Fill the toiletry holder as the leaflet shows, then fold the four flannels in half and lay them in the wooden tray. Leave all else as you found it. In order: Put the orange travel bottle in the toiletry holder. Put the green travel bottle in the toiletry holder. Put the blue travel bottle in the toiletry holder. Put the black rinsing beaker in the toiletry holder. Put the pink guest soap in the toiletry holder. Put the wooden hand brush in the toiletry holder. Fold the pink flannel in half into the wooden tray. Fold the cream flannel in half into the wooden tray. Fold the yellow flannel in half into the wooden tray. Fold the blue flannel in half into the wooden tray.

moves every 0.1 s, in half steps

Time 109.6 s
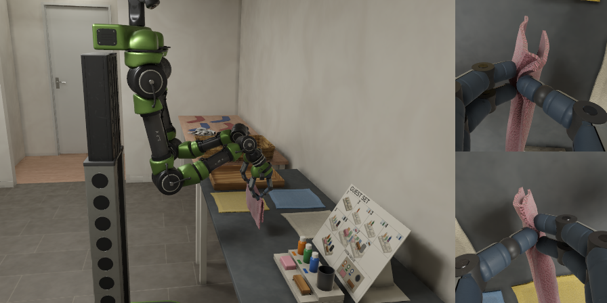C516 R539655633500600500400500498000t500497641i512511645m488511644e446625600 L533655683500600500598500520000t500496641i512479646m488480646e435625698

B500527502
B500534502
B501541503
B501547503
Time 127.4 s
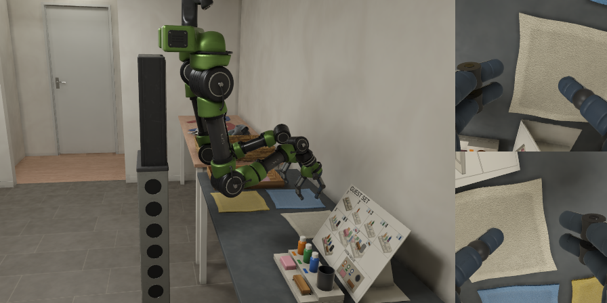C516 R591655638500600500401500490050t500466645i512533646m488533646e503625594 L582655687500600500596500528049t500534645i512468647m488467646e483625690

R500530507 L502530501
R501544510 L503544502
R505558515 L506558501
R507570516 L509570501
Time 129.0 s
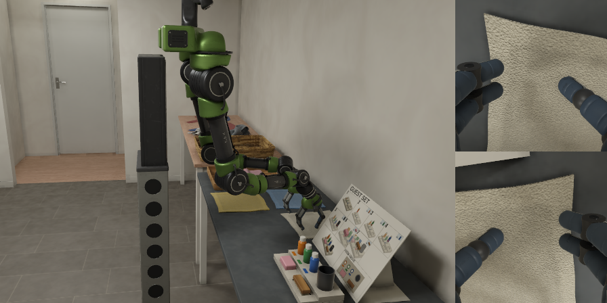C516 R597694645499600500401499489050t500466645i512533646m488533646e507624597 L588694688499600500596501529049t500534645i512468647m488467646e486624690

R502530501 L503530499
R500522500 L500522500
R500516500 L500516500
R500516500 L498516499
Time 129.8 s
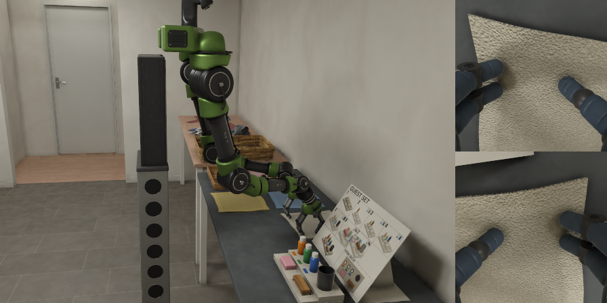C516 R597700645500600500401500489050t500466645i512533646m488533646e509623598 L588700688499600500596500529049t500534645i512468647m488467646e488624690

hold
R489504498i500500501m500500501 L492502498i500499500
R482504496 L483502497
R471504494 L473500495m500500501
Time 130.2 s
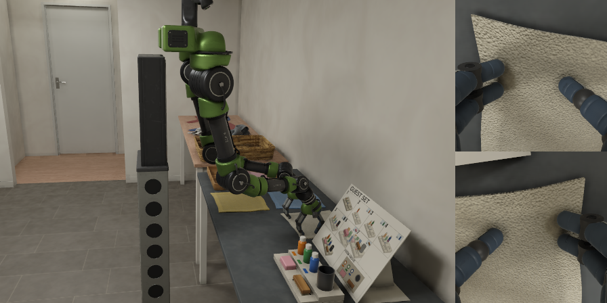C516 R596700645500600500401500489048t500465645i512530646m488531646e508623598 L587700688500600500596500529049t500534645i512468646m488468646e487624690

R461504490 L463500491
R455504489i500504501m500503501 L459500491
R451504489t500501501i500505501m500504501 L456500492i500498501m500498501
R452504490i500506501m500505501 L456500492m500496501
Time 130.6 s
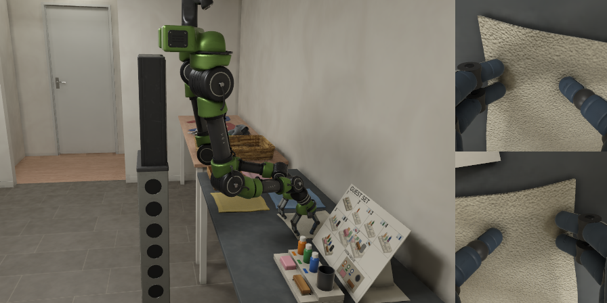C516 R590700644500600500401500489048t500465646i512530646m488530646e503625595 L581700686500600500596500529049t500534645i512468647m488469647e481625690

R452504490m500506501 L457500490
R453504488t500502500i500506501m500506501 L459500491i500498500m500496500
R453504488i500506501m500506501 L459500491
R453504488t500503499m500506500 L458500493m500496500
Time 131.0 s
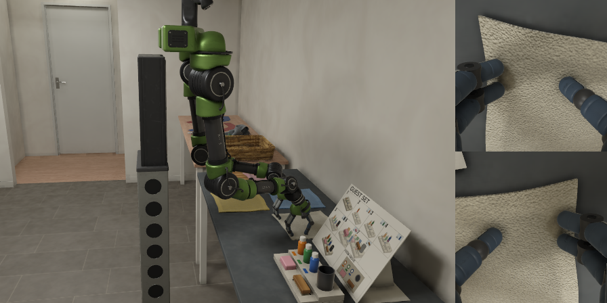C516 R584700642500600500401500489050t500465646i512532647m488531647e497626592 L574700685500600500596500529050t500534645i512467647m488468647e475626691

R452504490t500503499i500506501m500507500 L457500490m500496500
R452504490t500503499 L459500491i500498500m500496500
R452504490i500506500 L459500491
R453504488 L459500491t500499501
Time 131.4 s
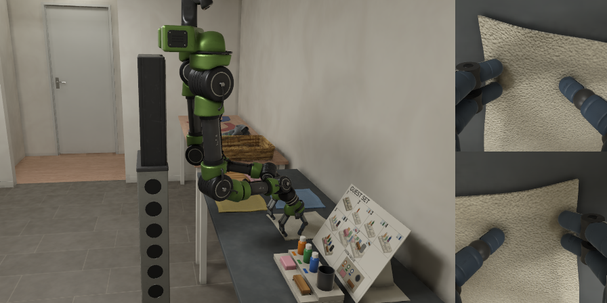C516 R577700641500600500401500489050t500467645i512533647m488535646e492627588 L568700684500600500596500529051t500534645i512467646m488466646e468627692

R455504489 L459500491
R460504489m500503501 L465500492
R467504492t500501500i500505501 L471500494m500498501
R476504493t500500501m500502501 L482500496
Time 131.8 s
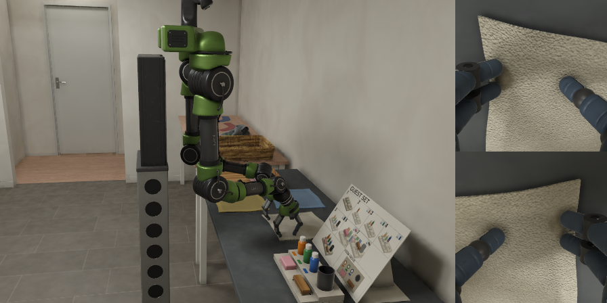C516 R572700640500600500401500489050t500467645i512534646m488534646e488627585 L562700683500600500596500529052t500535646i512467646m488465647e463627693

R486504496t500499500i500504501 Lm500500501
R490504496 Lt500498499
hold
Ri500503501
Rt500501500 Li500499501m500500499
R492500498 L497496501
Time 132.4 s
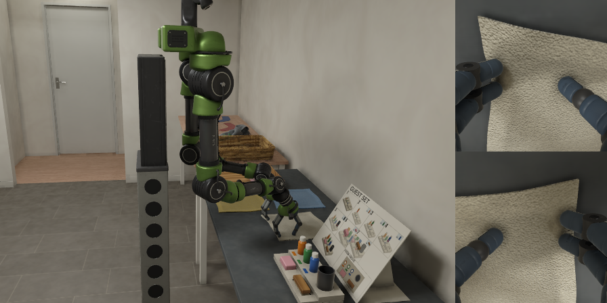C516 R571700640500600500401500489051t500466645i512534647m488533647e487627585 L561700682499600500596500529050t500534645i512467647m488466647e462627693

R494494499i500503501 L497490501
R497484498 L500480500
R500470500 L502468501i500499500m500501500
R511466502i500500499m500501500 L511466505t500501500i500500499
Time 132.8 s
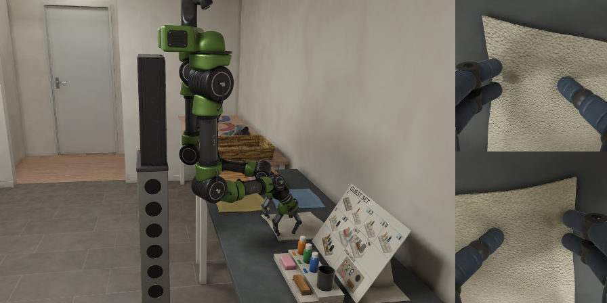C516 R570697640500600500401500489053t500466645i512536648m488536647e487627584 L561697683499600500596500529050t500533645i512466647m488466646e461627693

R525472501i500498499m500498499 L524470510i500501499
R541482502i500497499m500497499 L540480515
R553490502 L551490520
R561496504m500499500 L556496520
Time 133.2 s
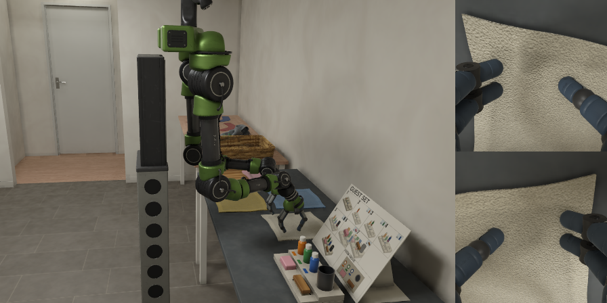C516 R577695640499600500401499489050t500466645i512534646m488533646e490627587 L568694685499600500596501529050t500534645i512467646m488467646e466627692

R561498504 L557498521
R561498504 L556498520
R559498503 L556498520
R552502504 L548502518501500498500
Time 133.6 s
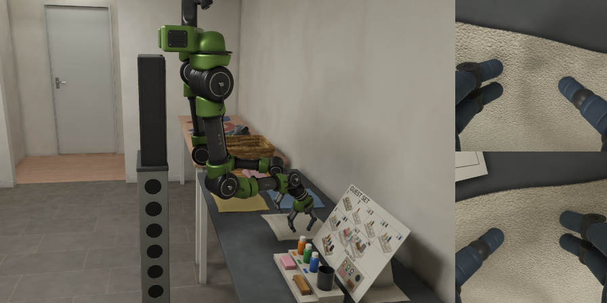C516 R588695641499600500401499489050t500466645i512533646m488533647e498626592 L578694689499600500596501529050t500534645i512467646m488467646e475626691

R538510502 L538510514
R525518501 L525518508
R512522500 L511522505
R503522499 L502522501
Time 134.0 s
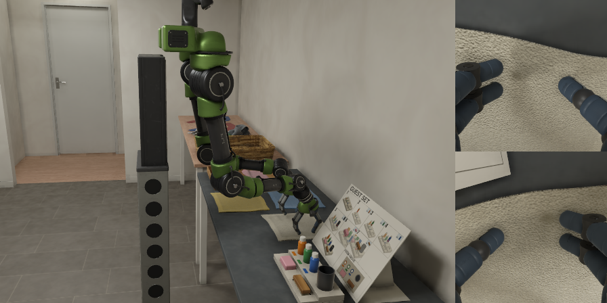C516 R592698641499600500401499489050t500466645i512533646m488533647e503625594 L583697690500600501596500529050t500534645i512467646m488467646e481625691

R498518499 L498520499
R497516501 L498514499
R497514501 L498514499
R500510500
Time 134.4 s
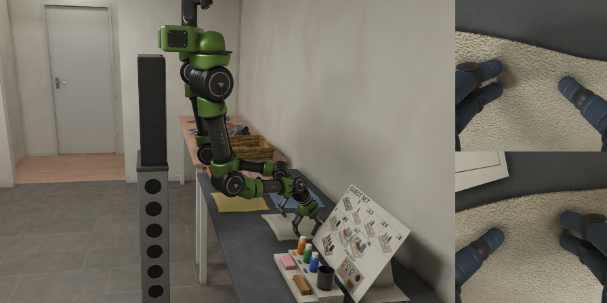C516 R592700641500600500401500489050t500467645i512534646m488533646e503625595 L582700690500600501596500529050t500534645i512467646m488467646e481625691

Rt500499500
L500502500
Rm500499500
hold
Ri500498500
Rt500503500i500496500m500496500 Lt500496500i500504500m500504500
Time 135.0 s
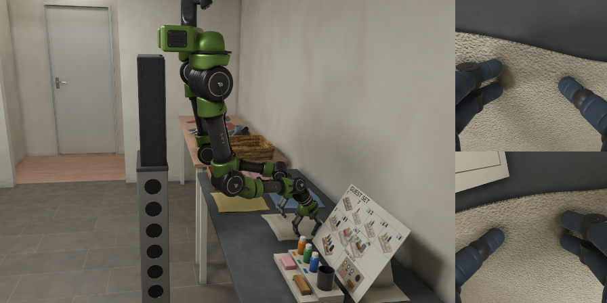C516 R592700641499600500401499489050t500467645i512534646m488534646e504625595 L582700690500600501596500529050t500534645i512467646m488467646e482625691

Rt500504500i500495500m500495500 Lt500495500i500505500
Rt500505500 Lm500505500
Lt500495500i500505500m500505500
Rt500505500i500495500m500495500 Lt500495500i500505500
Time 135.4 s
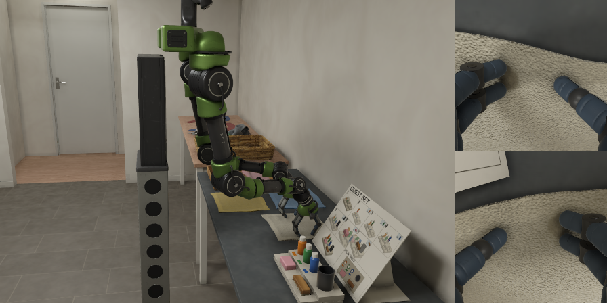C516 R592700641499600500401499489047t500469645i512533647m488533647e504625595 L582700690500600501596500529043t500530645i512470646m488470646e482625691

Rt500505500 Lt500495500i500505500m500505500
Rt500505500i500499500m500499500 Lt500495500i500505500m500505500
Rt500505500 Lt500495500i500505500m500505500
Rt500505500 Lt500495500i500505500m500505500
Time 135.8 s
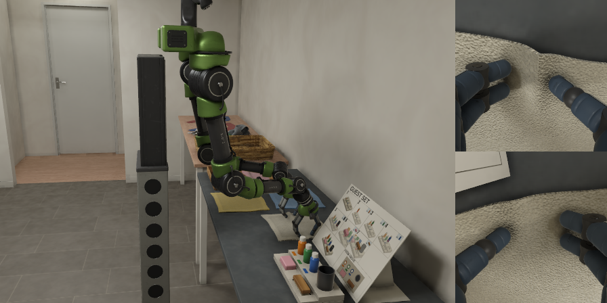C516 R593700641500600500401500489044t500473646i512534647m488534647e504625595 L583700690500600501596500529033t500524646i512474647m488473647e482625691

Rt500506500i500499500m500499500 Lt500495500i500505500m500505500
Ri500499500m500499500 Lt500494500i500505500m500506500
Rt500506498i500495499m500495499 Lt500494500i500506500
Rt500513495i500488498m500488498 Lt500494500i500506500m500507500
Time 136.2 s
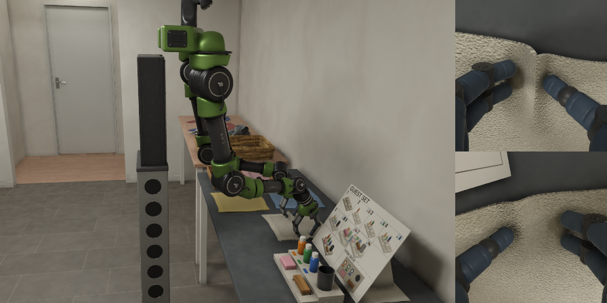C516 R593700641500600500401500489040t500477645i512534646m488534647e504625595 L583700690500600501596500529024t500519646i512479647m488476647e482625691

Rt500520492i500482496m500482496 Lt500494499i500506499m500507499
Rt500518492i500482496m500482496 Lt500493499i500506499m500507499
Rt500513495i500485496m500484496 Lt500494500i500506500m500508499
Rt500508498i500489498m500489498 Lt500495500i500505500
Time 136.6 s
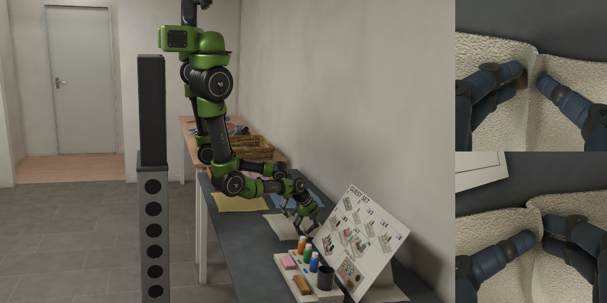C516 R592701641499600500401499489002t500496638i512516643m488515642e504625595 L583700690500600500596500529014t500513646i512484647m488480647e482625691

Rt500506500i500492499m500492499 Lt500494500i500506500m500507499
Rt500506499i500492499m500494499 Lt500493499i500507499m500507499
Rt500508498i500491498m500493499 Lt500493499i500507499m500507499
Ri500491498m500492498 Lt500493499i500508499m500506499
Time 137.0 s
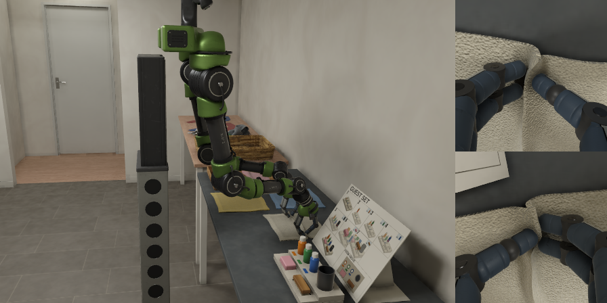C516 R592701641500600500401500489000t500497640i512514644m488513644e504625595 L583700690500600501596500529006t500509647i512487648m488486647e482625691

Rt500509496i500490497 Lt500498499m500506500
Rt500510496i500489497m500491497 Li500503499
Rm500490497 Lm500506499
Ri500489496 Lm500507499
Rt500511495i500488496m500489496 Lm500507499
Lm500507499
Lt500494498i500506498m500505498
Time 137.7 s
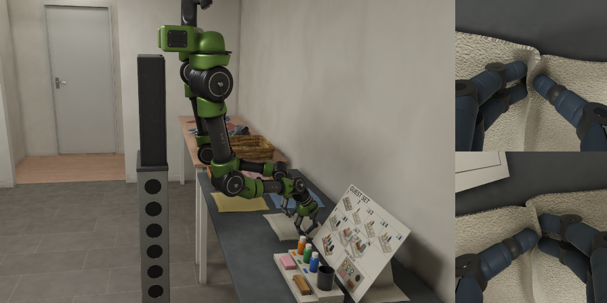C516 R592701641500600500401500489000t500498641i512514645m488513645e504625595 L583700690500600501596500529004t500510647i512488648m488491648e482625691

Rt500512494i500487495 Lt500485493i500512495m500511495
Lt500478488i500518492m500517491
Lt500477487i500518492m500518491
Rm500488496 Li500517492
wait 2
R497496501m500488495 L496494500
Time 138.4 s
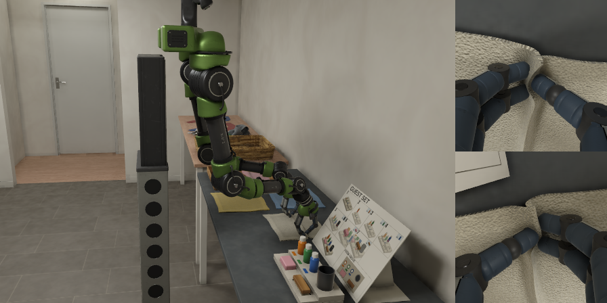C516 R593701641500600500401500489000t500498641i512514645m488513645e504625595 L583700690500600501596500529000t500509646i512491646m488492647e482625691

R497488501 L496486500
R496478500 L496476500
R497470498 L497468501
R498464499 L498464499
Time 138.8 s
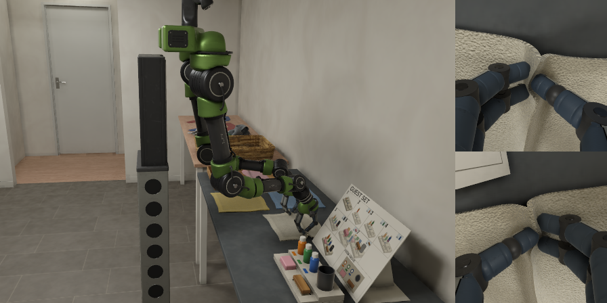C516 R592697641500600500401500489000t500498641i512513645m488513645e503625594 L582696690500600501596500529000t500509646i512491646m488492647e481625691

R498464499 L498464499
R500464500 L498464499
R498464499 L498464499
R498460499 L498460499
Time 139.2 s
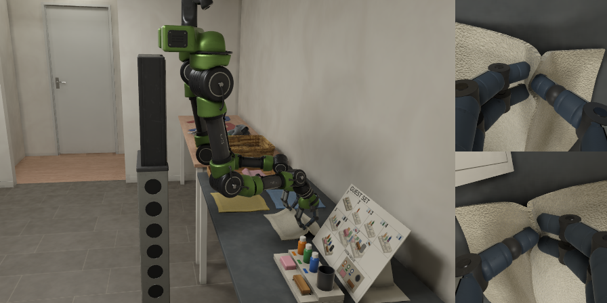C516 R592691641500600500401500489000t500498641i512513645m488513645e502625594 L582691690500600501596500529000t500509646i512491646m488492647e480626691

R498454499 L498454499
R498444499 L498444499
R498436499 L497436501
R498428499 L497430501
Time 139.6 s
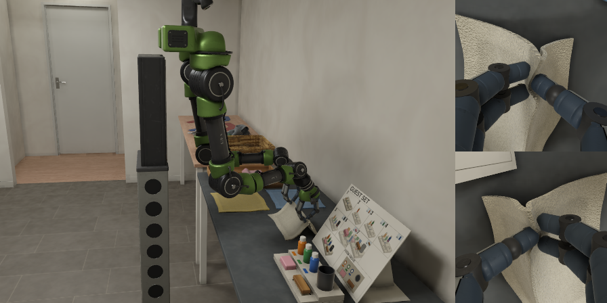C516 R592683641500600500401500489000t500498641i512513645m488513645e501625593 L582683690500600501596500529000t500509646i512491646m488492647e479626691

R498426499 L500426500
R500426500 L500426500
R500426500 L500426500
R500426500 L498426499
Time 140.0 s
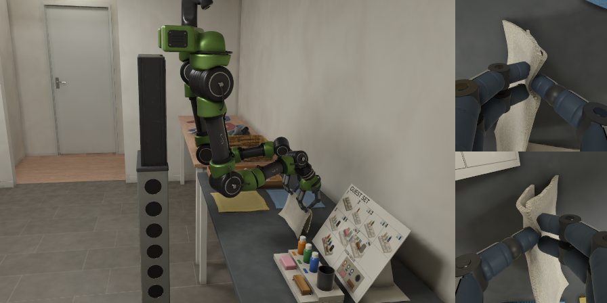C516 R592670641500600500401500489000t500498641i512513645m488513645e502625594 L583669690500600500596500529000t500509646i512491646m488492647e480625691

R498428499 L498426499
R498432499 L497430498
R498438499 L498438499
R498450499 L498452499
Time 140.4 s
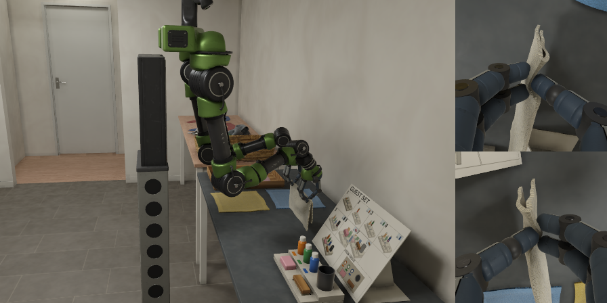C516 R592660641500600500401500489000t500498641i512513645m488513645e504625595 L582659690500600501596500529000t500509646i512491646m488492647e482625691

R498464499 L498466499
R498480499 L497480501
hold
hold
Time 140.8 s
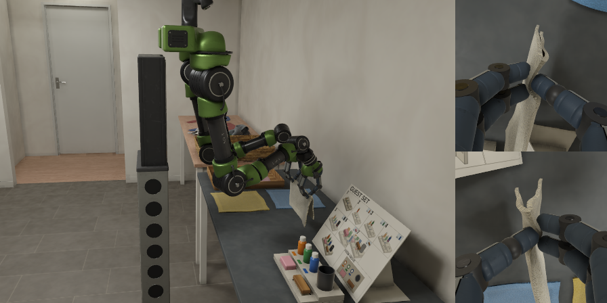C516 R593655641500600500401500489000t500498641i512513645m488513645e505624596 L583655690500600501596500529000t500509646i512491646m488492647e483625691

hold
hold
hold
hold
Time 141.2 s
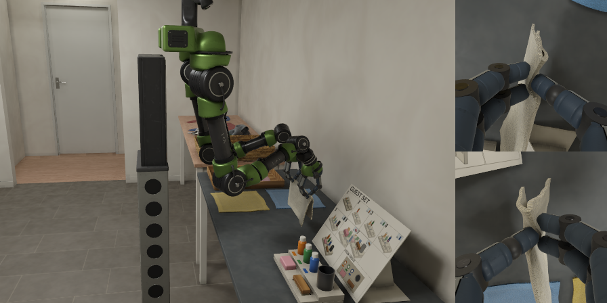C516 R593655641500600500401500489000t500498641i512513645m488513645e505624596 L582655690500600501596500529000t500509646i512491646m488492647e483625691

hold
hold
hold
hold
